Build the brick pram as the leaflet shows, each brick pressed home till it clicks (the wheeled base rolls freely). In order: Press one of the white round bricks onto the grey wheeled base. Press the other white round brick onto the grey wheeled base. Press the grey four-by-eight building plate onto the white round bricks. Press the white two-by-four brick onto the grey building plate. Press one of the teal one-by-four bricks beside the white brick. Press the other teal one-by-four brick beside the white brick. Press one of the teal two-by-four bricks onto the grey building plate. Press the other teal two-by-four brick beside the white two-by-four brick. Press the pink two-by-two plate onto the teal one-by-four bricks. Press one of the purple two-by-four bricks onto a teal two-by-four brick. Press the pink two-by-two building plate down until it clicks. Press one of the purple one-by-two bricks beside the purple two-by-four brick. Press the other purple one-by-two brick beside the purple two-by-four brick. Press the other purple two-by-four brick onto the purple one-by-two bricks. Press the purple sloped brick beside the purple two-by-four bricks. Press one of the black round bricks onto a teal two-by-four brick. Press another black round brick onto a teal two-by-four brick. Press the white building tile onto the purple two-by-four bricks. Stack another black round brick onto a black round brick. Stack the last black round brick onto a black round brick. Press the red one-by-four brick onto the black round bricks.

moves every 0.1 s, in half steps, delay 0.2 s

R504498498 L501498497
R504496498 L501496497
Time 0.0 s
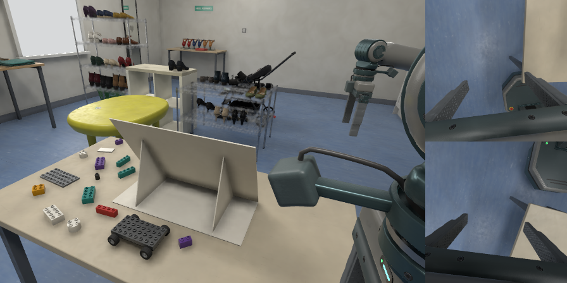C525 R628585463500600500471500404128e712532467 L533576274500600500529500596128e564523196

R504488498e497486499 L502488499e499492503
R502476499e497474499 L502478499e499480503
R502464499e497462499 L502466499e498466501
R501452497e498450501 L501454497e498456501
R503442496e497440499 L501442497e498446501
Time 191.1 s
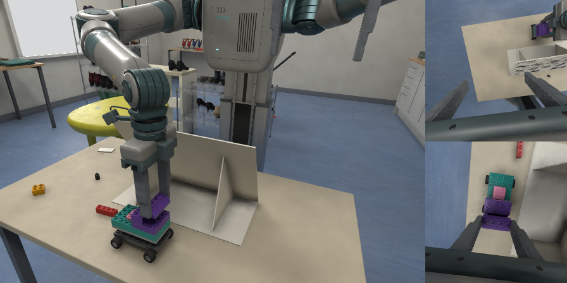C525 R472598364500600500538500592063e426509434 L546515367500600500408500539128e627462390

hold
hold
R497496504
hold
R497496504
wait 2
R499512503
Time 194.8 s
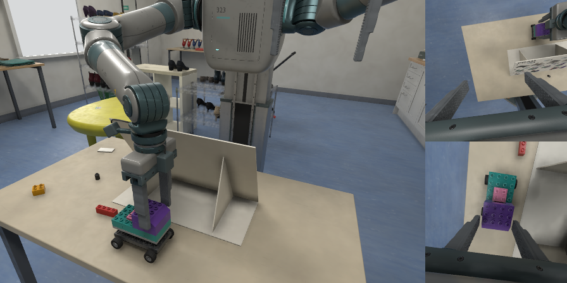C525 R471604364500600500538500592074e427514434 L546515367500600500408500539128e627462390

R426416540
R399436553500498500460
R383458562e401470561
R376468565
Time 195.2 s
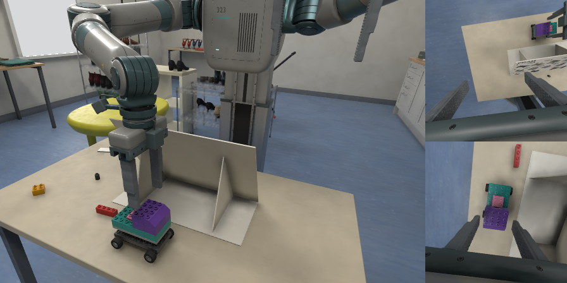C525 R464592368500600499538500592074e420505436 L546515367500600500408500539128e627462390

R374472566502498499500
R372474567
R372474567e416484581
R372476567500498500500e421484583
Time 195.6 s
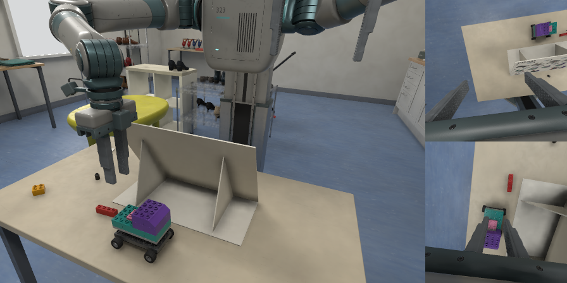C525 R445587377500600499537500593034e403501447 L546515367500600500408500539128e627462390

R374480571e424482588
R380488577500498500500e429488590
R390506587e434498592
R406524597503498501500
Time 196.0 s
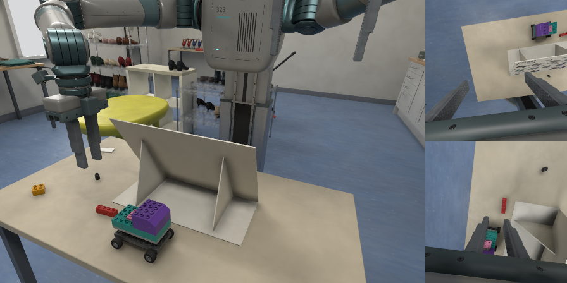C525 R427584386500600499536500593034e389498461 L546515367500600500408500539128e627462390

R425548608
R443564612501496502500
R460576615
R470582614
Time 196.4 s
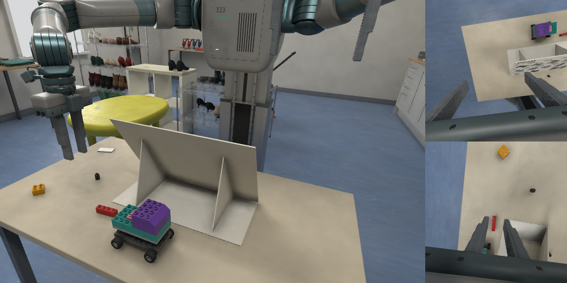C525 R409588402500600500535500594034e378498477 L546515367500600500408500539128e627462390

R479586614
R483588612502498499500e476532577
R486590610
R487590607
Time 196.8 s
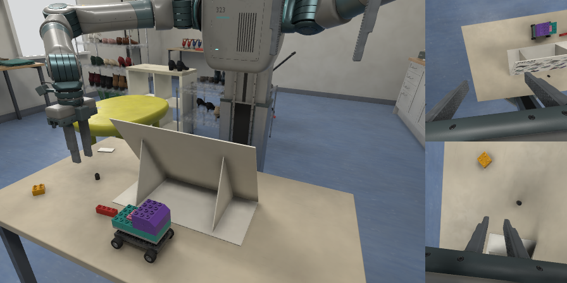C525 R405599418500600500534501594034e372504492 L546515367500600500408500539128e627462390

R491592588500498500500
R494588564
R498564537
hold
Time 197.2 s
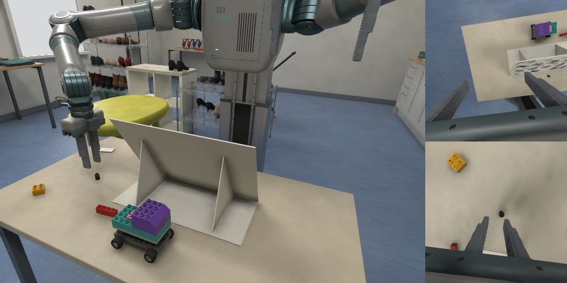C525 R402616436500600500533500594034e369509503 L546515367500600500408500539128e627462390

R501512506
hold
hold
R501498502
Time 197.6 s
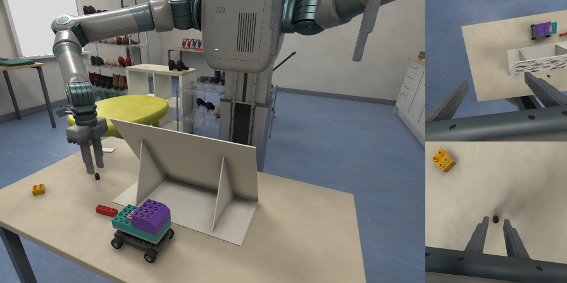C525 R402622439500600500533500594034e369513505 L546515367500600500408500539128e627462390

hold
hold
R502498499
hold
hold
R503498501
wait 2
R503520501
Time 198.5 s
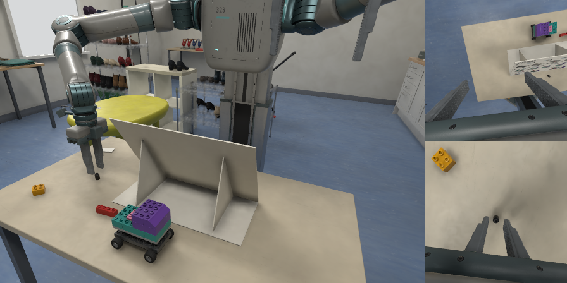C525 R402622438500600500533500594034e369513505 L546515367500600500408500539128e627462390

R503540501
R501544502
R500530500
R500514500499500498500
hold
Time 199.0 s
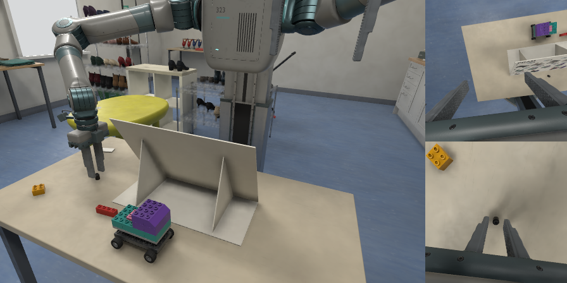C525 R402627438500600500533500594034e370515504 L546515367500600500408500539128e627462390

hold
hold
hold
R501498502500500500466
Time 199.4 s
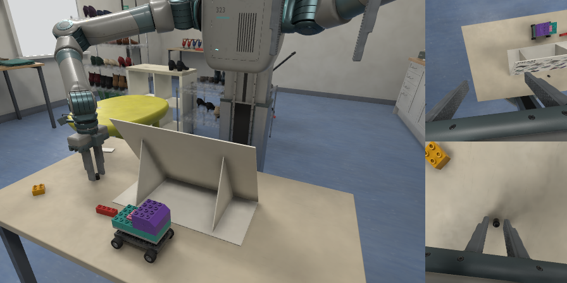C525 R402629438501600500533500594034e370516504 L546515367500600500408500539128e627462390

hold
hold
hold
hold
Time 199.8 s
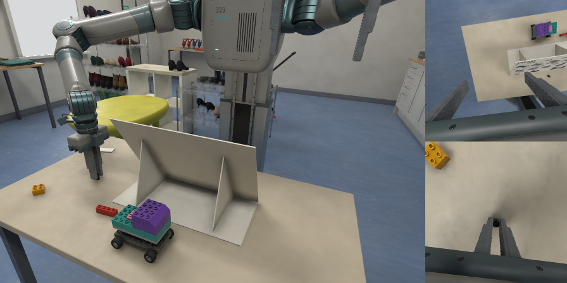C525 R402629438501600500533500594015e370516504 L546515367500600500408500539128e627462390

hold
R504454489500494500500e496476493
R504412478500484500500e493454490
R507380452498468501500e495440473
R509378433500454500500
R516388411501442502500
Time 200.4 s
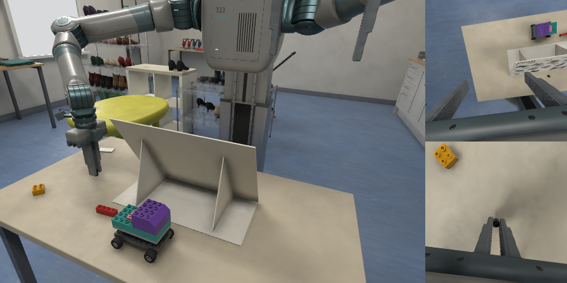C525 R402621436501600500529500596015e370514504 L546515367500600500408500539128e627462390

R523398399501434502500
R536414390501428502500
R549428385500426500500
R564448382500424500500e549480385
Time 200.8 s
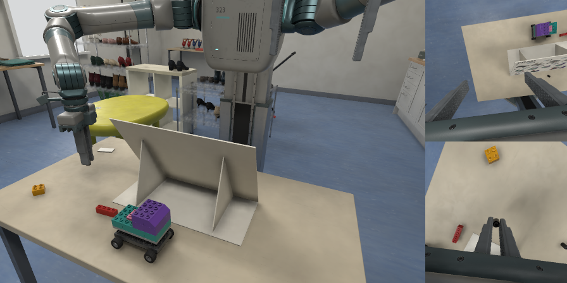C525 R405604422500600500498500600015e370505496 L546515367500600500408500539128e627462390

R577466382498426501500e561486377
R588480386498428501500
R597488390498430501500
R605488397497430499500
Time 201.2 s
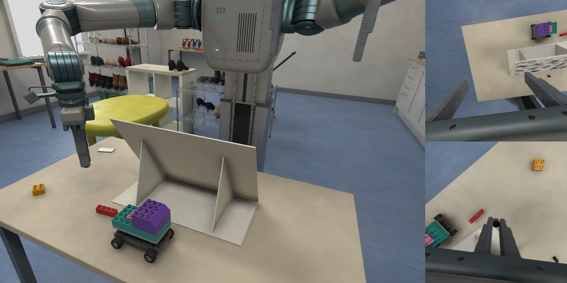C525 R414596404500600501458499591015e377501478 L546515367500600500408500539128e627462390

R612486407497428499500
R621480425500428500500e585500403
R625478441500432500500e584492410
R611494457498442501500
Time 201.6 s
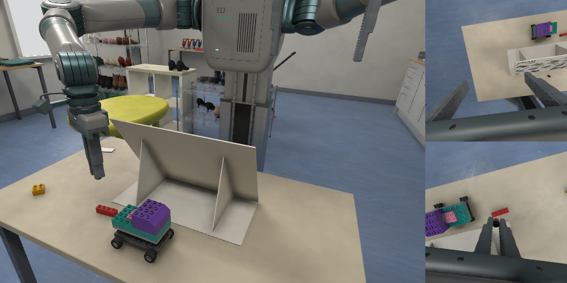C525 R431594387500600500427500568015e389502461 L546515367500600500408500539128e627462390

R588516471497456499500
R554528484499472498500
R526526494
R506514499
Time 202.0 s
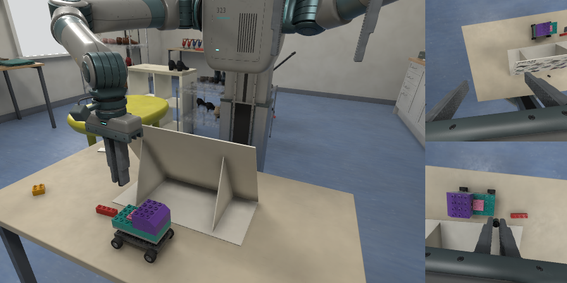C525 R448594380500600500409500542015e401501448 L546515367500600500408500539128e627462390

hold
R500502504
hold
hold
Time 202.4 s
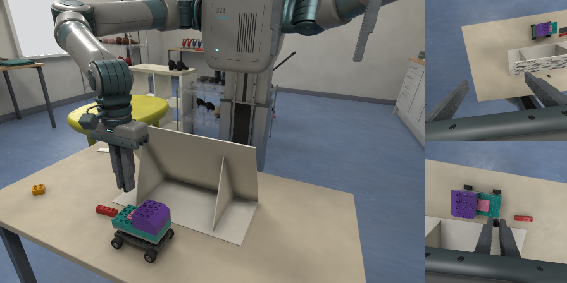C525 R450597379500600500408500538015e404504447 L546515367500600500408500539128e627462390

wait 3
R497498504
hold
hold
R499514503
R498532501
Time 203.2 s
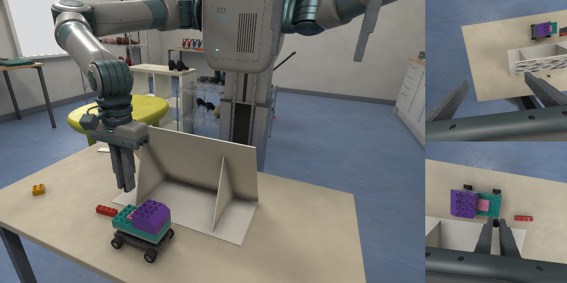C525 R450597380500600500408500538015e404504447 L546515367500600500408500539128e627462390

R498548501
R498550501
R501544502
R501534502
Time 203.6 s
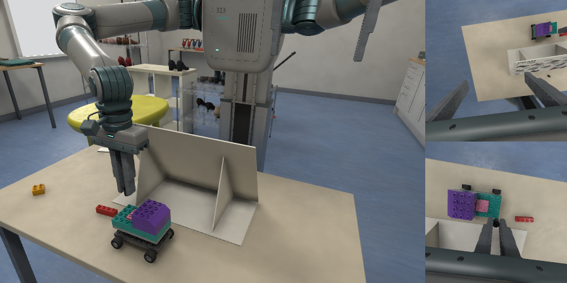C525 R450600380500600501408500538015e404506447 L546515367500600500408500539128e627462390

R501520502
R499512503
R499508503
R499506503
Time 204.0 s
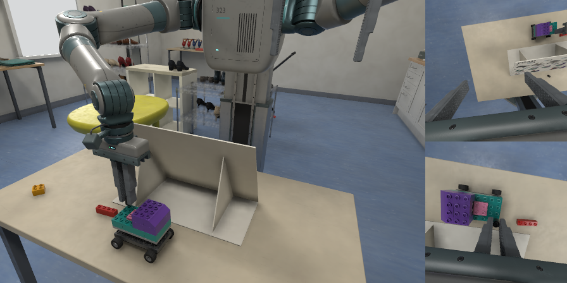C525 R450607379500600500408500538015e406510446 L546515367500600500408500539128e627462390

R499506503
R499508503
hold
hold
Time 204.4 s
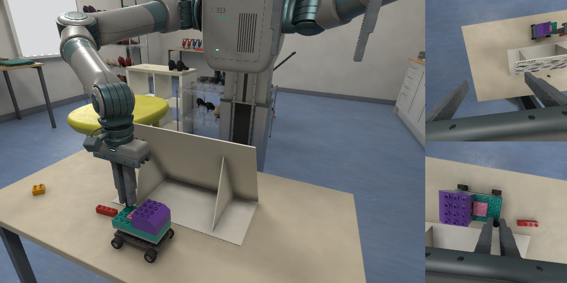C525 R450608379500600500408500538015e406511446 L546515367500600500408500539128e627462390

hold
hold
hold
R499500503
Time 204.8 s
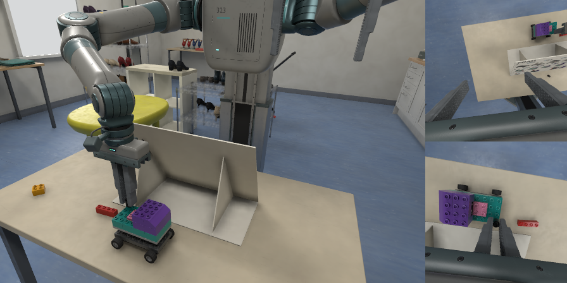C525 R450608379501600500408500539015e406511446 L546515367500600500408500539128e627462390

R499494503
R499492503
R499490503
hold
hold
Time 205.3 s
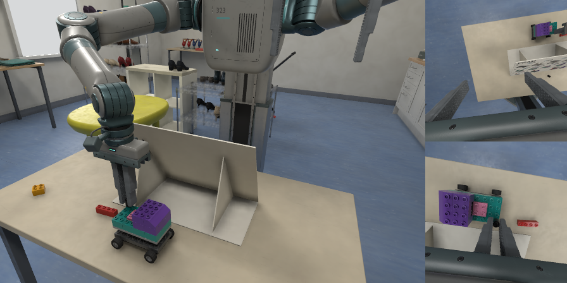C525 R450608379500600500408500538015e406511446 L546515367500600500408500539128e627462390

hold
hold
R499498503
hold
hold
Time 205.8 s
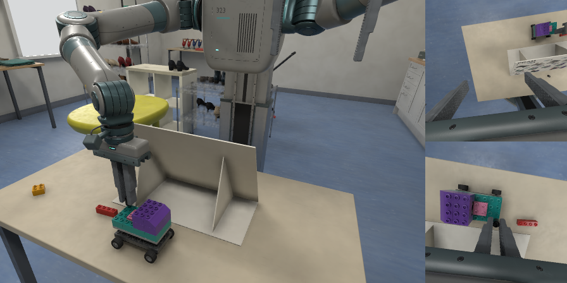C525 R450607379500600500408500538015e406511446 L546515367500600500408500539128e627462390

R499500503
R501502502
R501504502
R501504502
hold
R499502503
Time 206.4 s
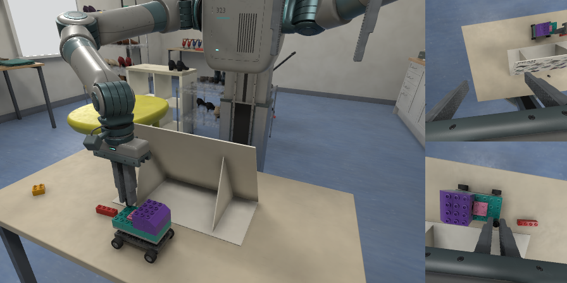C525 R450608379500600500408500538015e406511446 L546515367500600500408500539128e627462390

R499502503
R499504503
R499504503
R499506503
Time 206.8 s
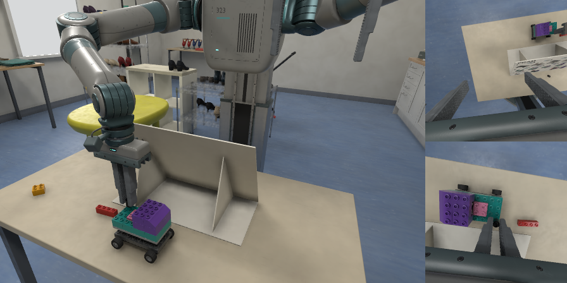C525 R450608379500600500408500539015e406511446 L546515367500600500408500539128e627462390

hold
R499504503
hold
hold
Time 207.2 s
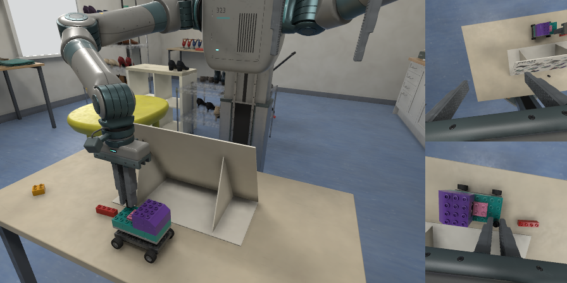C525 R450609379500600500408500539015e406512446 L546515367500600500408500539128e627462390

R499504503
R499506503
hold
hold
hold
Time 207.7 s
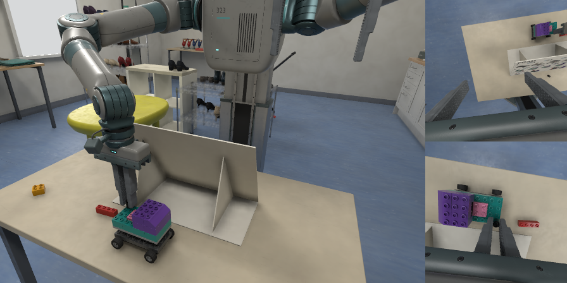C525 R450609379500600500408500539015e406512446 L546515367500600500408500539128e627462390

hold
R499502503e506498495
R499498503500500500511
hold
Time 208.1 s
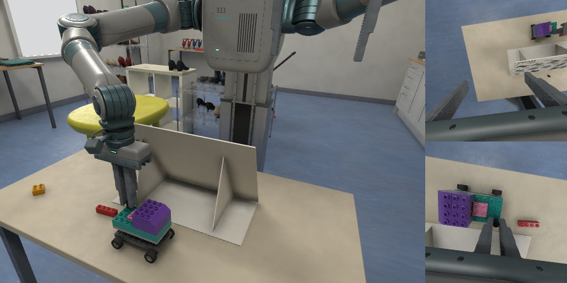C525 R450609379500600500408500539015e406512446 L546515367500600500408500539128e627462390

hold
hold
R500490504
R500462504
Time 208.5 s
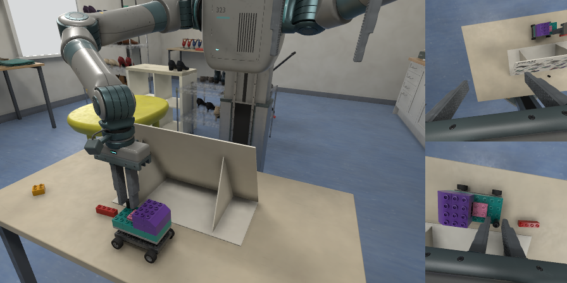C525 R450610379500600500408500538026e407511446 L546515367500600500408500539128e627462390

R500428504
R502392508
R506370517500500500509e479426506
R512360532e473418514
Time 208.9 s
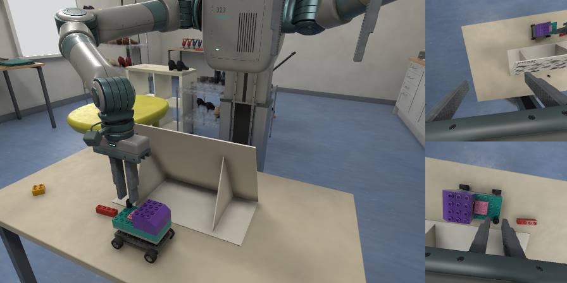C525 R450603379500600500408500539026e406509446 L546515367500600500408500539128e627462390

R517358547e472412516
R523360558500498500500
R524364564
R528370573
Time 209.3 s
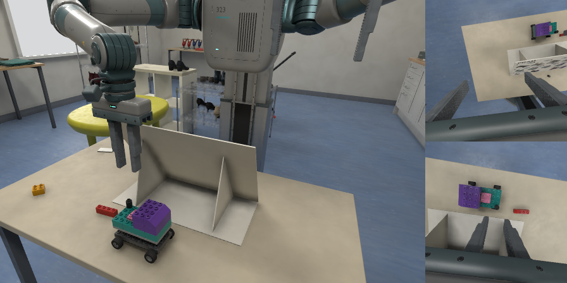C525 R452582384500600500408500539035e401496448 L546515367500600500408500539128e627462390

R534380584502498499500
R543400602e479438529
R547422615502498499500e482448527
R553450630e485462523
